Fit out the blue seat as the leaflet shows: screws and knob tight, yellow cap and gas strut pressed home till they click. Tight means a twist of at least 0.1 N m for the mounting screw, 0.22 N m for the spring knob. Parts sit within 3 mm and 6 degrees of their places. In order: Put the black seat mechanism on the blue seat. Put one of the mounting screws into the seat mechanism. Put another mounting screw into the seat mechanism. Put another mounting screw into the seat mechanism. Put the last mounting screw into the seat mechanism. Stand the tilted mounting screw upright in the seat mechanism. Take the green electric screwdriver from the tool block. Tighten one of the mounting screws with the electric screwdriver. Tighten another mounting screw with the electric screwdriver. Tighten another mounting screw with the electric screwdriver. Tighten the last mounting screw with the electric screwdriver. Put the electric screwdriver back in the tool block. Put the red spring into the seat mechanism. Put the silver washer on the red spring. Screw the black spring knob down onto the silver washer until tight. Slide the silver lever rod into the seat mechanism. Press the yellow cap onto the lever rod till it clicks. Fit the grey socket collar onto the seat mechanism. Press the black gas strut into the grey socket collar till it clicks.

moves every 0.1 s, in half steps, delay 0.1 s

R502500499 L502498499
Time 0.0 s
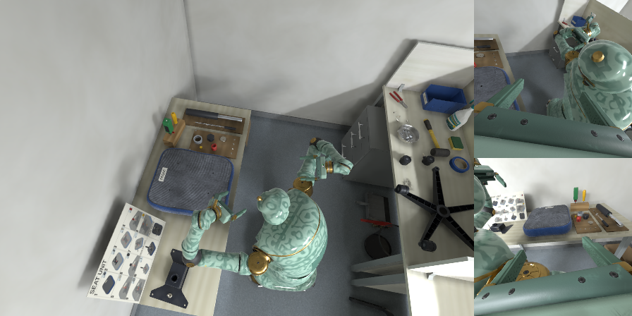C562 R595813405406532508506492599110e635837458 L508788350566552554567490427110e457825294

R502496499 L502496499
R504490498e511500495 L504492498e503490492
R508482494501500502500e514494491 L503484496e506480484
R513474490502500504500e512480492 L505474496501500502500e509470481
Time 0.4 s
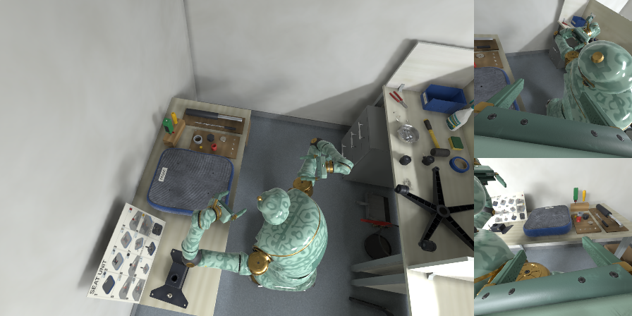C562 R595811405405531508506492599110e636837457 L509787350566552553567490427110e457824293

R516466488504500505500e510468493 L503468496e511464482
R518458487504500505500e515460491 L502462499e514458482
R524452485505500506500e520456486 L505454497e517452483
R526446481505500506500e524454485 L504450498e517448483
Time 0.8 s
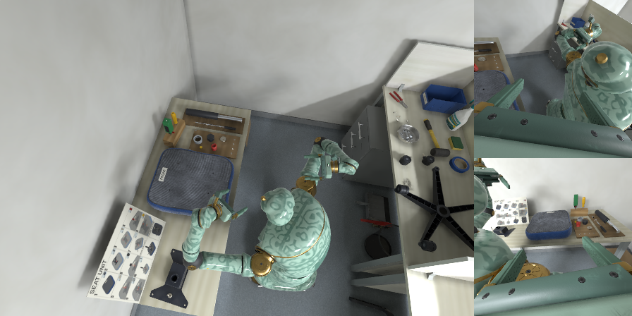C562 R599803402404528509506489599110e639831455 L509779350566553554567491427110e460816289

R523448483503500507500e520452486 L502452499e517450483
R520454486503500505500e515456489 L501460497e516456486
R520456486504500505500e515458489 L500460500e516458486
R523450483505500506500e516452488 L502454499e517450485
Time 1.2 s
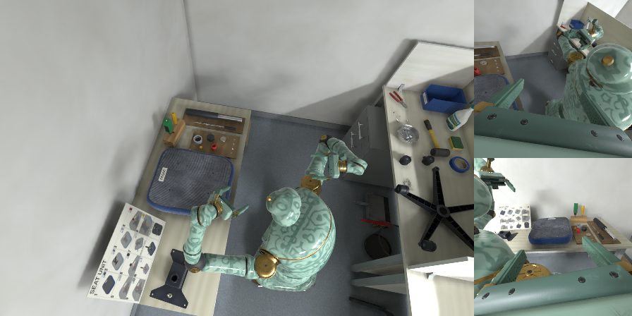C562 R605791399403523510507486599110e645818451 L509768350566553554567490427110e465802285

R523452483503500507500e515452489 L504454498501500502500e517450485
R520454486503500505500e513454490 L502458499e516454488
R518454487504500505500e515454489 L500458500e516454488
R522452485504500505500e515452489 L500456500e516452488
